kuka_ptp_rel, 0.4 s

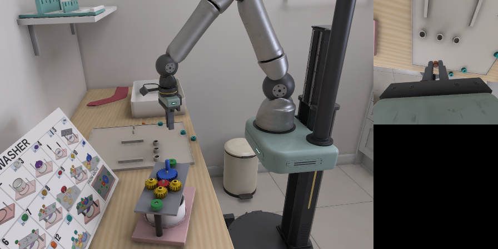R joints 18 19 25 121 -12 42 -1, 455 28 920, 0 0 -100, 27 -96 0, 13. Torso joints 486. Base. Camera 489 995 1372, -9 -90 -42, -99 11 -3

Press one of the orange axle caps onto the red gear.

PTP_REL {A1 -8.38, A2 1.67, A3 4.58, A4 -6.30, A5 -1.65, A6 5.88, A7 9.35}
GRIP(0.0)
